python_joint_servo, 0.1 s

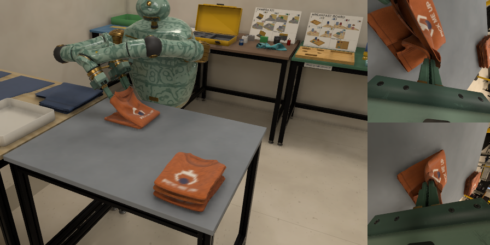R joints 97 36 -77 137 -132 79 -96, 413 5 107, 21 59 -78, 1 79 61, 3. L joints 123 -15 -114 58 160 -142 -98, 544 10 105, 0 60 -80, 63 62 46, 2. Torso joints 179. Base. Camera 1638 845 686, -81 -36 -45, -42 91 3
right.servo_j([1.690, 0.628, -1.348, 2.385, -2.311, 1.374, -1.668])
right.gripper.move(0.003)
left.servo_j([2.146, -0.266, -1.988, 1.010, 2.789, -2.475, -1.717])
left.gripper.move(0.002)
torso.move(0.179)
base.move(0.000, 0.000, 0.000)

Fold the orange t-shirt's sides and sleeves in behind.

right.servo_j([1.682, 0.635, -1.349, 2.387, -2.310, 1.369, -1.670])
right.gripper.move(0.005)
left.servo_j([2.141, -0.279, -2.001, 0.994, 2.789, -2.472, -1.703])
left.gripper.move(0.000)
